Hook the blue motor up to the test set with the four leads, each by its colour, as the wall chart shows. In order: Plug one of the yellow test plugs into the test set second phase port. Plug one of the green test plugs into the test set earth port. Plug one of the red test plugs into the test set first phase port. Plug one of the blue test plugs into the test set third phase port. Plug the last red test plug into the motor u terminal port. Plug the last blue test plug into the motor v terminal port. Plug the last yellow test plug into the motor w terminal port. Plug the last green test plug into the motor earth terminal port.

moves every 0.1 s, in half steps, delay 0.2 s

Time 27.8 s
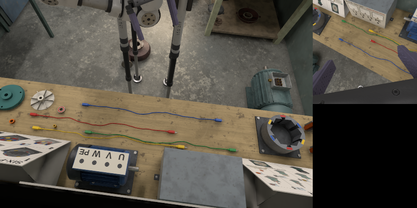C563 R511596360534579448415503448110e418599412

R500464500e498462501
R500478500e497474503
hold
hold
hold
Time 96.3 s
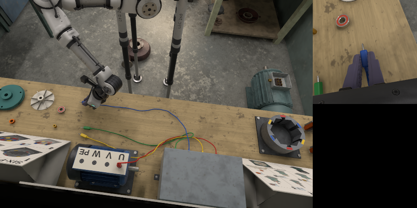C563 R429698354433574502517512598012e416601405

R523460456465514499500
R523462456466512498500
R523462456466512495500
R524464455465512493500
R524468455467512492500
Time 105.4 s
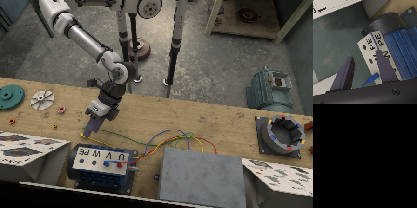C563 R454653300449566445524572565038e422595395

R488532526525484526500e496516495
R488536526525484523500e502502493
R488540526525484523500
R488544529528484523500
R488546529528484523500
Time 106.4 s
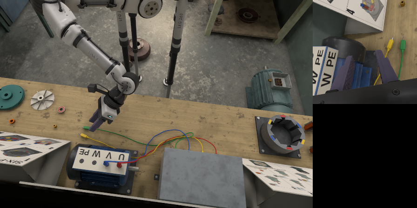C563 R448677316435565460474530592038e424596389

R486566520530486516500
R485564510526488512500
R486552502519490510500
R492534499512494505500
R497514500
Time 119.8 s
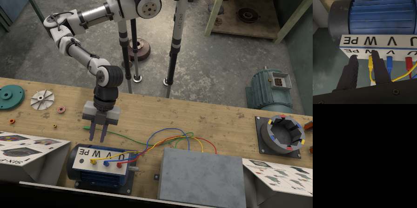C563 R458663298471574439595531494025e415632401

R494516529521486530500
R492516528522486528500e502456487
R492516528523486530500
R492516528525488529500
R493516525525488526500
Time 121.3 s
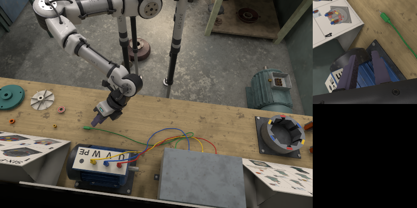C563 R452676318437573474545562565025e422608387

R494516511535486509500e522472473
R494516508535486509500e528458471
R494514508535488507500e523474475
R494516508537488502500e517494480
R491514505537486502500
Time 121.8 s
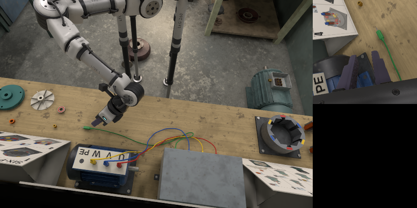C563 R450681321432573492529537588025e428602380

R491522505535486501500
R490534504534488499500
R487544503530490498500
R488546505521492497500
R490534504513496499500
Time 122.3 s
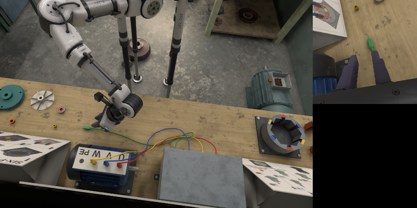C563 R447687322432573507519509598025e431605375

R496516501506498500500
hold
hold
hold
R481512503499498498500
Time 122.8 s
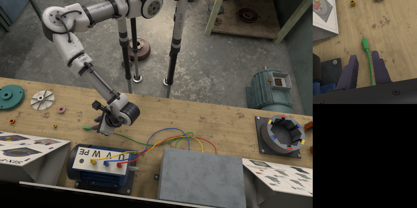C563 R446693323432572511516500599025e431608374

R466526506499496498500
R454536508500496500500e483506520
R454538508500496500500
R463536506
R473532505500498500500
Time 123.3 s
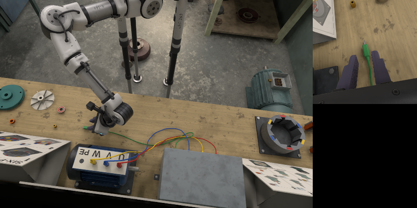C563 R437700324432573509513500599025e428610378

R481530503500498500500
R484526500
R492516499
hold
hold
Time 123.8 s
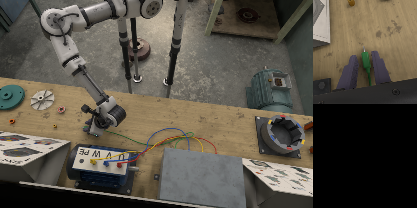C563 R432707325432573508512500599025e426614380

hold
R498506501
R498510501
R501512502500498500500
R503512500
hold
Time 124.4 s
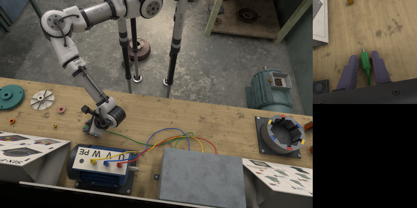C563 R432709325432573508511500599025e426615380

R500504500
R500504500499500498475
hold
hold
R500504500500500500500
hold
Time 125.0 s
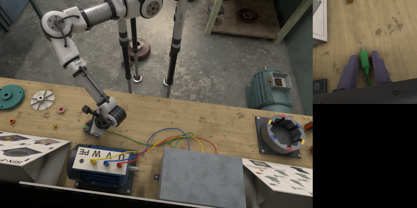C563 R432709325432573507511501599025e426615380

R499504496
R499500496
R505480496493502501500
R512454495486504502500e496466511
R516426491480508501500e498454513
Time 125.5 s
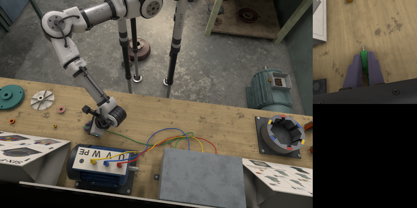C563 R432709325432573507511501599012e426615380

R518412484474512501500e498452515
R512420474469512501500e496460520
R507434465466512501500e498472515
R506444461466514498500e496478514
R504446459465514496500
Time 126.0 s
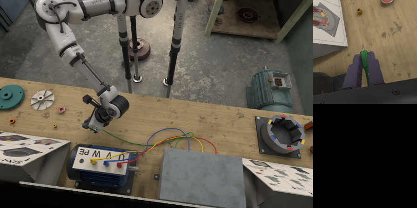C563 R436690321431572496520524595012e425604384

R504450462466514495500
R504452465465514493500
R504456465467512492500
R505458466468512491500
R505460466467512489500
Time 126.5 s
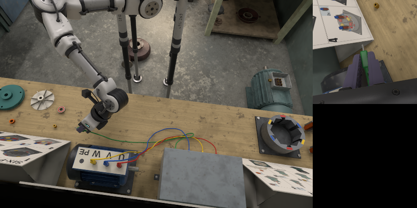C563 R437675310433572481534552579012e424601388

R506462468465512488500e493498514
R506464471467512486500e493498514
R506466473468512485500
R507472475470514484500
R507474475470512481500
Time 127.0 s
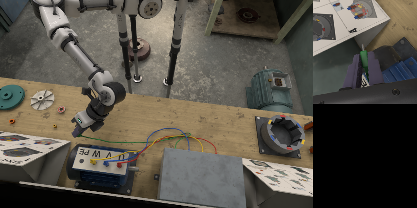C563 R439665302438571467548568555012e422601391

R507474475472512480500
R507476478472512480500
R508480479473512478500
R508482482472512477500e491522514
R508484482473512476500e491522514
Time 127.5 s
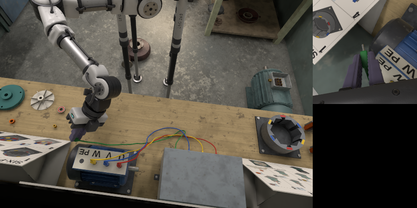C563 R441658295446571454566569529012e419607395

R510486484475512474500
R509490486476512473500
R509492486479512473500
R511494488479512473500
R511496488479510470500
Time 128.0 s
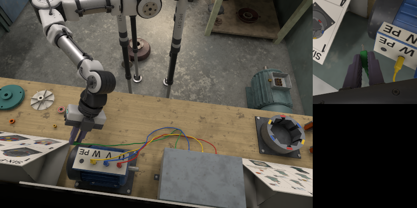C563 R443654291457570443583555505012e416615398

R511498491481510469500e492538518
R510500494484512469500e493534517
R512502495484512469500e496542514
R509506492485512468500e498546513
R507512483486510469500e501546507
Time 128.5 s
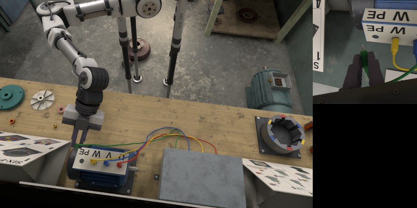C563 R446654288470570435595529488012e415626402

R503516473489510472500e506542495
R499520466492508475500e508538491
R495518464496504483500
R494510478498502491500
hold
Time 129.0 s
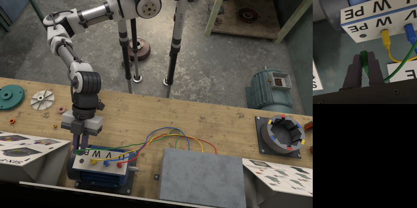C563 R447658282482569430597502477012e416636401

R500500500
hold
R500502500
R500510500498500501500
R500520500497500503500
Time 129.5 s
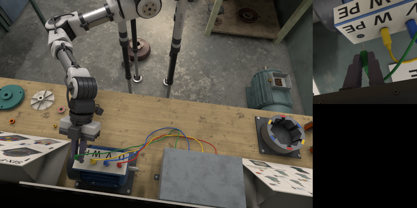C563 R446659280483569430597500477012e416637400

R500522500
R500520500
R500516500
R497514500
R499512498502500499500
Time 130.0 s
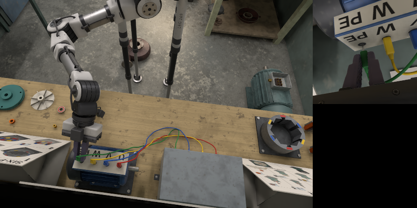C563 R446664280482568429597501476012e417640401

hold
hold
hold
hold
R500510500
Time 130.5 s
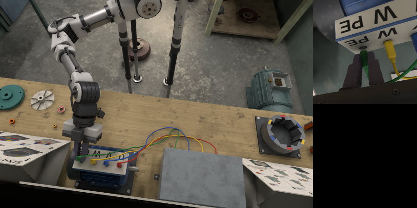C563 R446665280482568429597501477012e417641401

R500518500e500504503
R500524500500500500500e500508506
R500528500e501508502
R500528497506500498500
R500520497510500496500
R500522497511500498500
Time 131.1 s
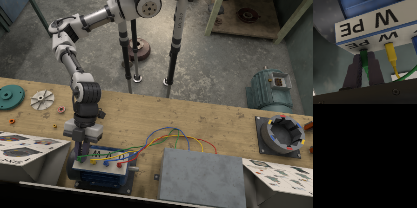C563 R446667280482566427597501477012e417642402

R500520497
R502508499504500499500
R500498500500500500500
R500496500497500500500
hold
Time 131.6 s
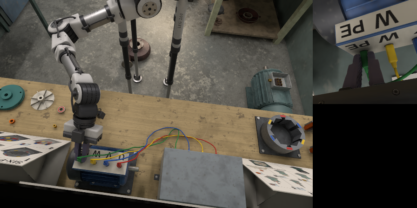C563 R446667280483569429597501477012e417641401

hold
R500496500498500501513
hold
hold
hold
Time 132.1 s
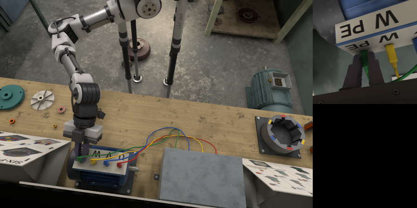C563 R446667280482568429597501477012e417641402

hold
hold
R501502504
R507492523
R511478546
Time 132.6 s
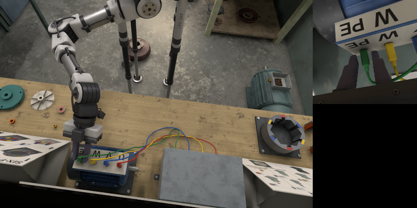C563 R446666281482568428597501477025e417641402

R518462569e484482543
R520452584e481474554
R521444591e484472554
R521442591e485474556
R522440587e488472550
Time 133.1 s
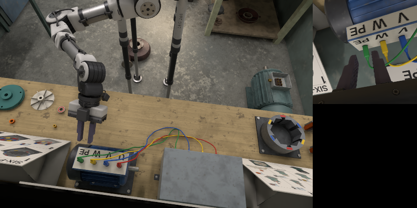C563 R451655299482567428597501477025e413637414

R520444581e493472543
R516456563e495476534
R510468545
R507484523
R504494507
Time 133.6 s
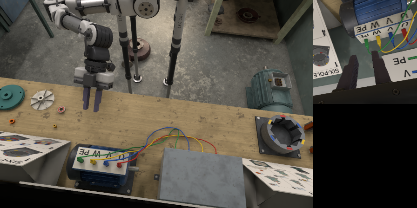C563 R456642318482567428597500477025e410631425

hold
hold
hold
hold
hold
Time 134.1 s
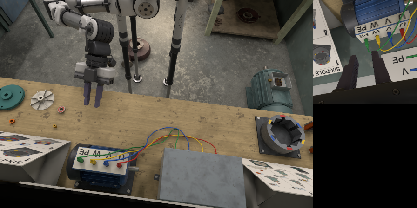C563 R456641319482568428597500477025e410631426

hold
hold
hold
hold
hold
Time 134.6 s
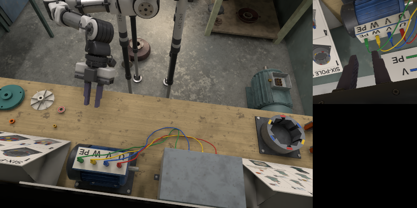C563 R456641319483568428597500477025e410631426

done
